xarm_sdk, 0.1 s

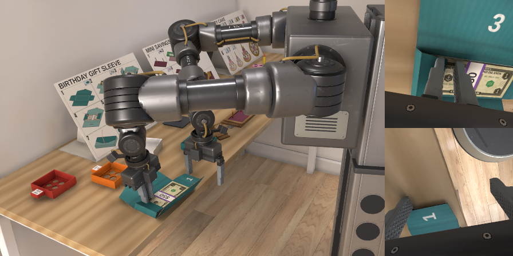R 357 -28 14, -3 -1 -100, -90 44 2, 110. L 500 122 23, -7 -15 -99, -42 -89 17, 14. Base. Camera 147 1102 736, 19 -88 -43, -98 -19 -4
right.set_servo_cartesian([356.5, -27.7, 13.6, 178.6, -1.0, -115.8])
right.set_gripper_position(848)
left.set_servo_cartesian([499.7, 122.1, 23.1, 170.4, -0.1, -25.5])
left.set_gripper_position(111)
base.move(0.0, 0.0, 0.0)

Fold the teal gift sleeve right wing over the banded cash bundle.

right.set_servo_cartesian([359.6, -24.0, 11.4, 178.5, -1.1, -115.7])
right.set_gripper_position(850)
left.set_servo_cartesian([500.6, 123.2, 13.5, 170.2, 0.0, -25.5])
left.set_gripper_position(115)
base.move(-0.1, 0.0, 0.0)
